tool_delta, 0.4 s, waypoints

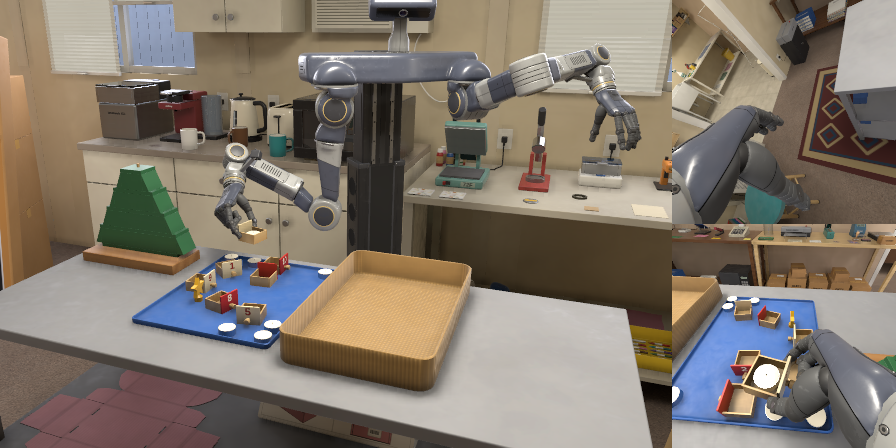R -239 518 1499, 48 82 -31, -55 0 -84, 31, tips 14 14 124, 14 77 125, 7 45 63, -10 43 56, -22 42 51. L 736 293 1588, 0 100 0, -32 0 95, 96, tips 15 12 123, 21 -106 124, 4 -106 125, -13 -107 122, -28 -104 102. Base. Camera 629, 0 32 95, 100 0 0

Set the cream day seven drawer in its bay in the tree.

R457490460480500528485t502535490i506466489m500500501r500500500l500500500 L500500500500500500500 B500500500
